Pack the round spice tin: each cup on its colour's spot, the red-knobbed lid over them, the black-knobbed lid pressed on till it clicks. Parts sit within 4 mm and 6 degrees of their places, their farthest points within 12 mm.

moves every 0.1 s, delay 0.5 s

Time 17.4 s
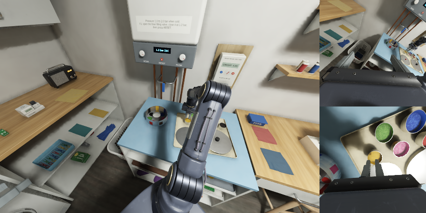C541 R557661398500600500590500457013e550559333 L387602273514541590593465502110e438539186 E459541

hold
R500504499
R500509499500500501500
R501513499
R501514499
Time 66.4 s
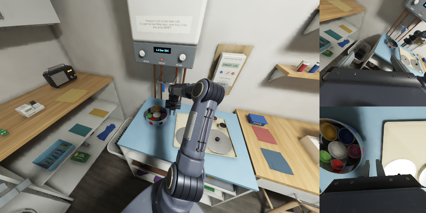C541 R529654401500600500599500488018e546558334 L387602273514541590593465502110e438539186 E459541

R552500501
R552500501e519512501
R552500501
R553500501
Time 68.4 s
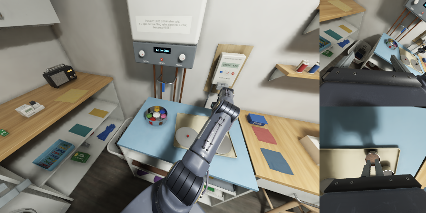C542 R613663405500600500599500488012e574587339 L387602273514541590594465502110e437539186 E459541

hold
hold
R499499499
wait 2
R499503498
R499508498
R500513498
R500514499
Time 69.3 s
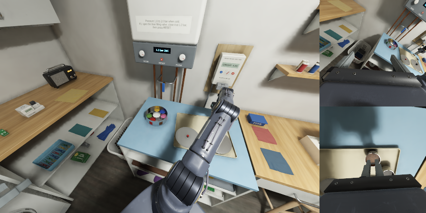C542 R613663405500600500599500488012e574586339 L387602273514541590594465502110e437539186 E459541

R500510499
R499506499500500500516
R499503499
R500501499
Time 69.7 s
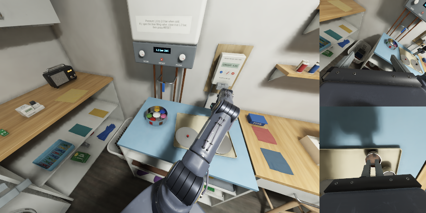C541 R613666404500600500599500488012e574587339 L387602273514541590594465502110e437539186 E459541

hold
hold
hold
hold
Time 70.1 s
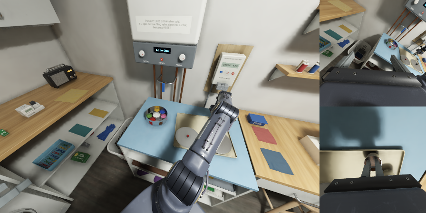C542 R613670404500600500599500488017e575589340 L387602273514541590594465502110e437539186 E459541

hold
R499494499
R499487499
R499475499
R499466499
R493463499
R485464498
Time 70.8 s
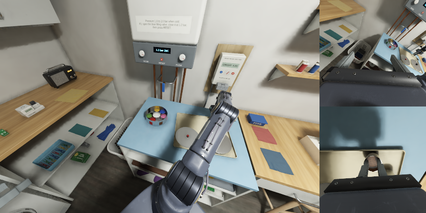C542 R613670404499600500599501488024e575589339 L387602273514541590594465502110e437539186 E459541

R471472497
R458482497
R451492497e484472489
R447497497
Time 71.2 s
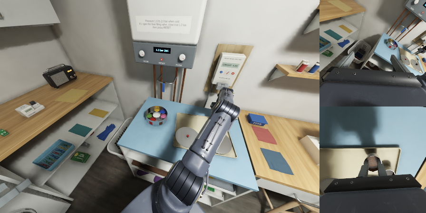C542 R612659404500600500599500488024e573583338 L387602273514541590594465502110e437539186 E459541

R447499497
R447498497
R447499496
R447499496
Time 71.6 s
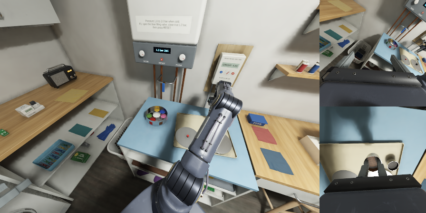C541 R598649403500600500599500488024e566570333 L387602273514541590594465502110e438539186 E459541

R448499497
R448499497
R448499497
R449499497
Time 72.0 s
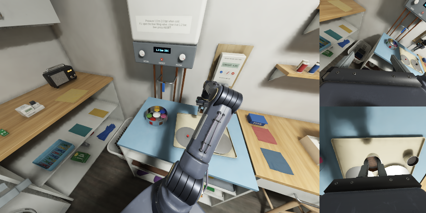C542 R575649402500600500599500488024e558561330 L387602273514541590594465502110e438539186 E459541

R448499497
R447499496e489499505
R449500496
R449501497
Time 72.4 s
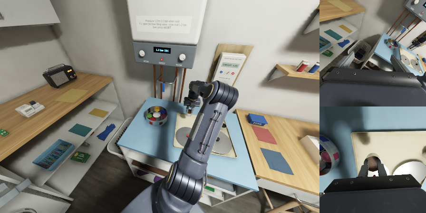C541 R551649401500600500599500488024e551557330 L387602273514541590594465502110e438539186 E459541

R449502497
R452504497
R461505497
R473505498
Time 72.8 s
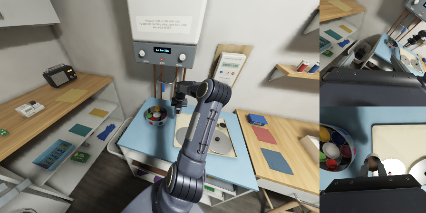C541 R529649400500600500599500488024e546556332 L387602273514541590593465502110e438539186 E459541

R481504498
R487503499
R493501499
R497500499
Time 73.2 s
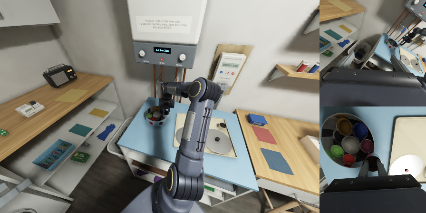C542 R507651399500600500599500488024e539558337 L387602273514541590593465502110e438539186 E459541

hold
hold
hold
hold
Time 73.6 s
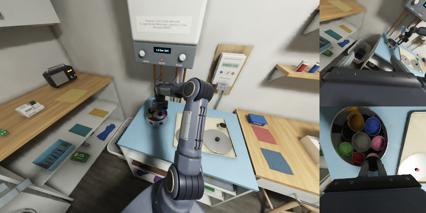C542 R499653398500600500599500488024e536559338 L387602273514541590593465502110e438539186 E459541

hold
R501499499
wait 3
R501503500
R501506500
R501509499
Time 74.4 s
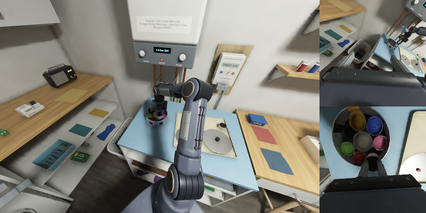C542 R499653398500600500599500488024e536559339 L387602273514541590593465502110e438539186 E459541

R500511499
R500512499
R500511499
R500511499
R500512499
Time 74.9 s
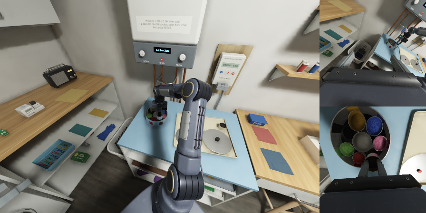C542 R499656398500600500599500488024e536560339 L387602273514541590593465502110e438539186 E459541

R501511499
R501511499e501507506
R500511499e501507506
R500510499e500506505
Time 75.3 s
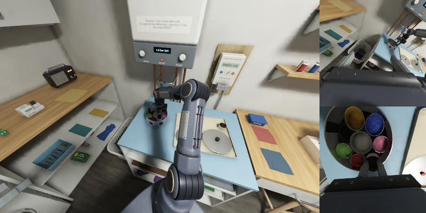C542 R499661398500600500599500488024e535562342 L387602273514541590593465502110e438539186 E459541

R500506500
R500505499
R501503499
R501502499
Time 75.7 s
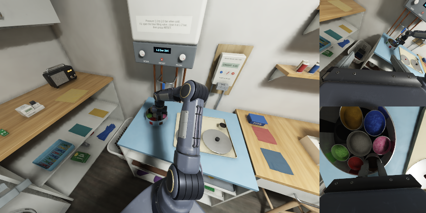C542 R499667398500600500599500488024e535565344 L387602273514541590593465502110e438539186 E459541

hold
R500500500500500499494
R500500500
R500501499
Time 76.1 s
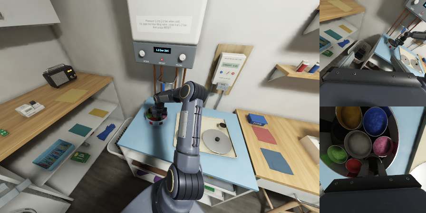C542 R499670398500600500599500488024e535566345 L387602273514541590593465502110e438539186 E459541

hold
hold
hold
hold
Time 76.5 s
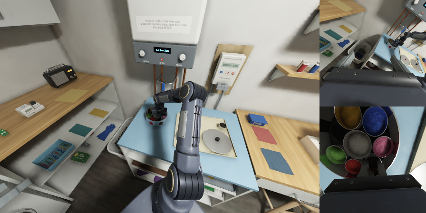C541 R499670399500600500599500488024e535566345 L387602273514541590593465502110e438539186 E459541

hold
R500494500
R500487500
R501478499
R503471498
R510471497500499501500
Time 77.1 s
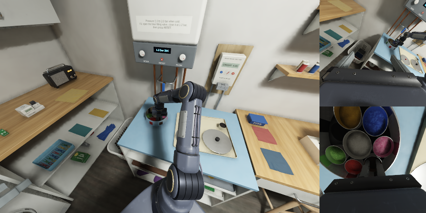C542 R499671398501600500599499488018e535567345 L387602273514541590593465502110e438539186 E459541

R521476497500498500500
R535485496500497500500
R546492494500496500500
R551496493500496500500
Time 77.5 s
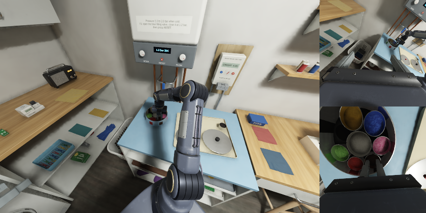C542 R500662398501600500599499488018e535563342 L387602273514541590593465502110e438539186 E459541

R552498493500496500497
R552499494500496500497
R550500494500496500500
R552500493500496500500
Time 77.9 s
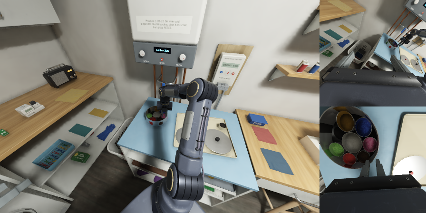C541 R514655397500600500600500493018e542557335 L387602273514541590593465502110e438539186 E459541

R552499493500497500500e516500490
R551499494500497499500e516502492
R552500493500496499500
R550500493500496500500
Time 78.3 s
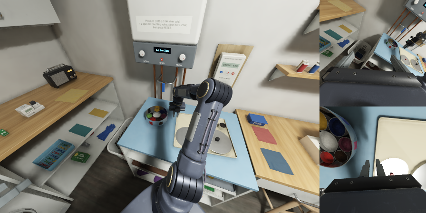C541 R536655395500600500600500499015e549555329 L387602273514541590593465502110e438539186 E459541

R552499493500496500500
R552499493500496500500
R551500494500496500500
R552500494500496499500
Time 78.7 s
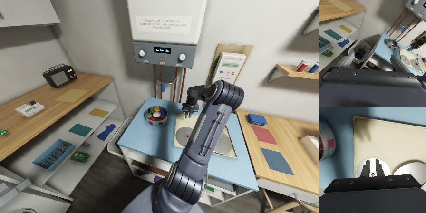C541 R559655392500600500600500504015e556555325 L387602273514541590593465502110e438539186 E459541

R551500493500496499500
R551500493500496500500
R551502493500496500500
R548506494501496500500
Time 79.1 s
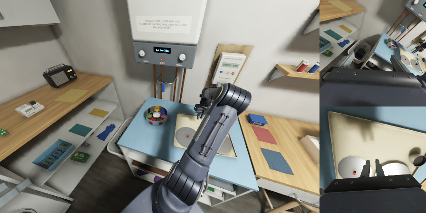C541 R582655390500600500599500511015e562558324 L387602273514541590593465502110e438539186 E459541

R545510494501497500497
R535511495500497499500
R525510496500497499500
R517508497
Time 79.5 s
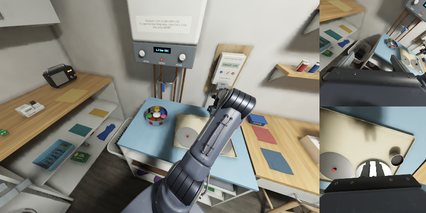C541 R604655387500600500599500517015e570565325 L387602273514541590594465502110e438539186 E459541

R511506498
R506503499
R503501499
hold
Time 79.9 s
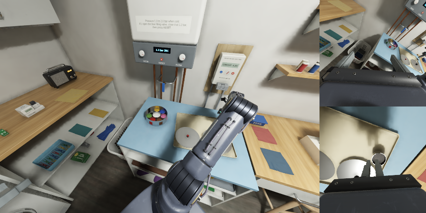C541 R620660386500600500598500522012e577574327 L387602273514541590594465502110e437539186 E459541

hold
hold
hold
hold
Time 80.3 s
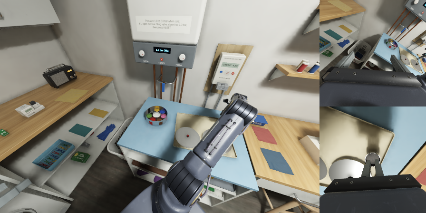C541 R624662385500600500598500522012e579576327 L387602273514541590594465502110e437539186 E459541

R498499500
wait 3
R499503498
R498508498
R499513498
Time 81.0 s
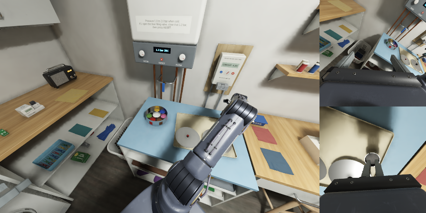C541 R624662385500600500598500522012e579576327 L387602273514541590594465502110e437539186 E459541

R499514499
R499511499
R500506499500499500516
R500503499e504503498
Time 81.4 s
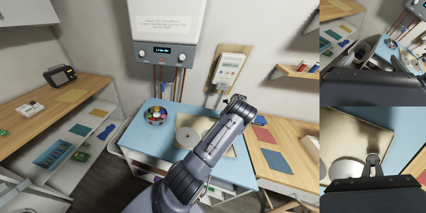C541 R623664385500600500598500522012e579577327 L387602273514541590594465502110e438539186 E459541

R500501499500500500500
hold
hold
hold
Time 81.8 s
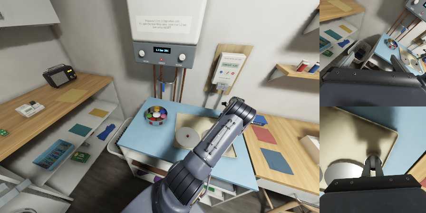C541 R623669385500600500597500522012e580579328 L387602273514541590594465502110e437539186 E459541

hold
hold
hold
R499494500
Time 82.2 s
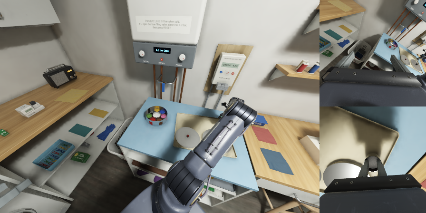C541 R623670385500600500597500522024e581580328 L387602273514541590594465502110e437539186 E459541

R499487499
R500475499
R499467499
R493462501
R485465504
R472473507
R460483510
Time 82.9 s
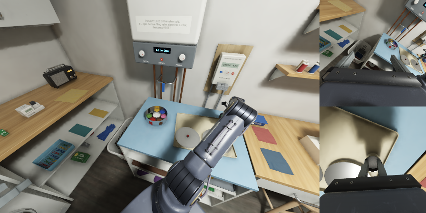C541 R623667385500600500597500522024e580577327 L387602273514541590594465502110e437539186 E459541

R453491512
R451497512
R450499512
R450499513
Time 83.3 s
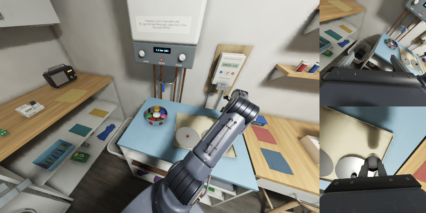C541 R619652386500600500597500522024e574569325 L387602273514541590594465502110e437539186 E459541

R449499513
R450499512
R451499512e489497505
R450499513e490500507
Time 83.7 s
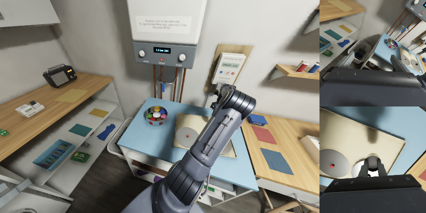C541 R598649392500600500597500522024e566562325 L387602273514541590594465502110e438539186 E459541

R449499513
R449499512
R449499513
R451499513
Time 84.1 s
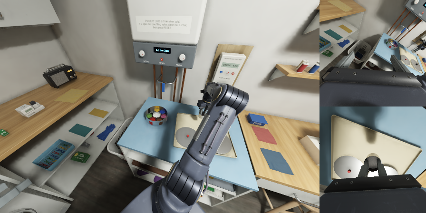C541 R576649398500600500597500522024e560559328 L387602273514541590594465502110e438539186 E459541

R451499513
R450499512
R449499512
R449499513
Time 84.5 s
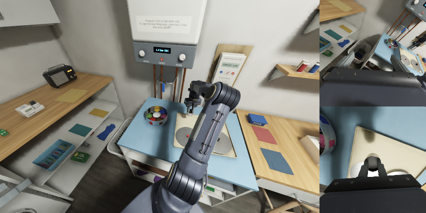C541 R553649403500600500597500522024e554560332 L387602273514541590594465502110e438539186 E459541

R451499513
R449499513e479515518
R450500512
R451501512
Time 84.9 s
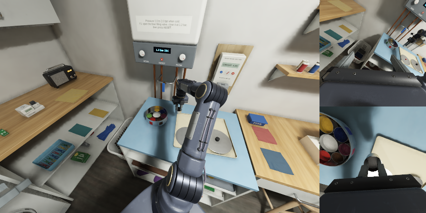C542 R531649409500600500597500522024e546563339 L387602273514541590594465502110e438539186 E459541

R451502512
R455504512
R464505509
R473506506
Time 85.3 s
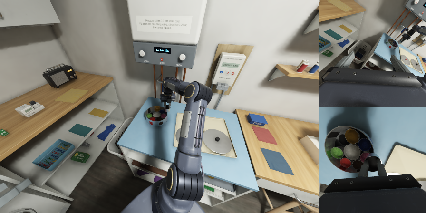C542 R509649415500600500597500522024e536569347 L387602273514541590593465502110e438539186 E459541

R482504504
R487503503
R493501501
R496500500
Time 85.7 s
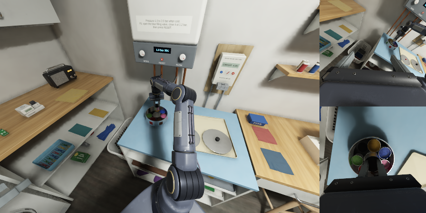C542 R488650421500600500597500522024e523577353 L387602273514541590593465502110e438539186 E459541

hold
hold
hold
hold
